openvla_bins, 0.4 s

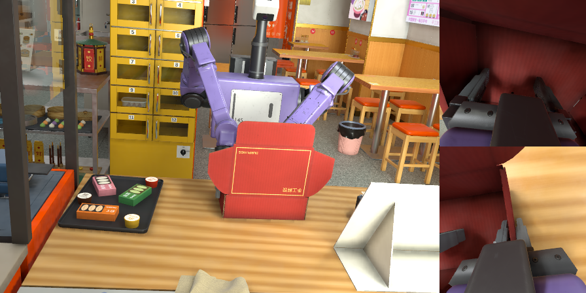R 7 155 1450, -7 99 -15, -99 -9 -14, 17. L 179 184 1478, -8 94 32, -99 -5 -11, 93. Base. Camera 650, 8 -94 -32

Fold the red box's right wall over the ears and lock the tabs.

129 128 126 128 128 127 28 127 123 125 128 128 131 254 128 128 128
